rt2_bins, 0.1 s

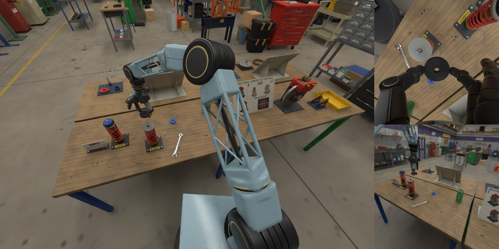R 658 521 289, -5 4 -100, 53 85 1, 59, tips 0 -41 176, 30 108 169, 0 41 178, -30 108 170. Camera 17 207 935, 65 3 -76, 5 -100 0

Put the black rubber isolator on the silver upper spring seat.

0 123 123 129 128 128 136 180 128 128 128 128 128 128 128 128 128 128 128 128
